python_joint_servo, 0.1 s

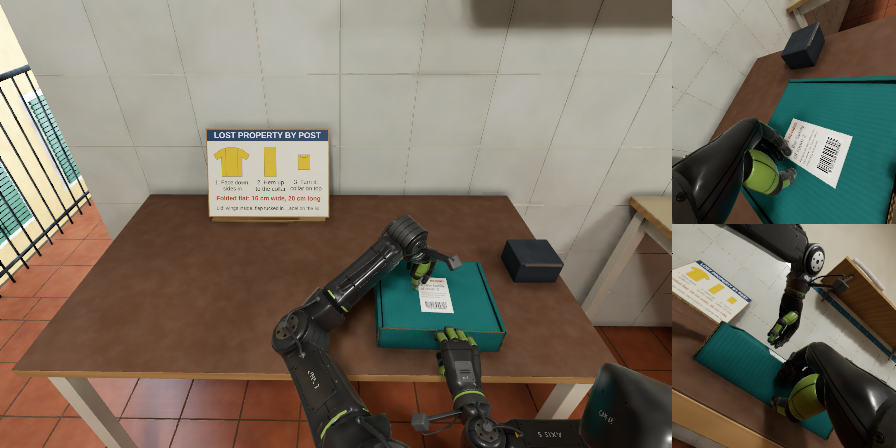R joints 63 -2 -100 107 -25 -88 91, 426 191 848, 70 30 -64, 59 24 77, 25, tips 15 27 124, 21 67 125, 4 66 125, -13 67 121, -28 69 109. L joints 65 48 -43 96 61 -88 17, 555 275 904, -5 6 -100, -96 27 7, 18, tips 15 -31 124, 21 -64 126, 4 -63 125, -13 -64 122, -28 -66 109. Torso joints 292. Base. Camera -127 211 1572, 74 31 -60, 39 -92 -1
right.servo_j([1.102, -0.038, -1.743, 1.860, -0.442, -1.543, 1.581])
right.gripper.move(0.025)
right.move_thumb(0.015, 0.027, 0.124)
right.move_index(0.021, 0.067, 0.125)
right.move_middle(0.004, 0.066, 0.125)
right.move_ring(-0.013, 0.067, 0.121)
right.move_little(-0.028, 0.069, 0.109)
left.servo_j([1.141, 0.832, -0.743, 1.669, 1.068, -1.541, 0.299])
left.gripper.move(0.018)
left.move_thumb(0.015, -0.031, 0.124)
left.move_index(0.021, -0.064, 0.126)
left.move_middle(0.004, -0.063, 0.125)
left.move_ring(-0.013, -0.064, 0.122)
left.move_little(-0.028, -0.066, 0.109)
torso.move(0.292)
base.move(0.000, 0.000, 0.000)

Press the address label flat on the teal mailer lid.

right.move_middle(0.004, 0.067, 0.125)
right.move_ring(-0.013, 0.068, 0.121)
left.servo_j([1.159, 0.803, -0.750, 1.567, 1.055, -1.507, 0.231])
left.move_thumb(0.014, -0.030, 0.124)
left.move_little(-0.027, -0.065, 0.109)
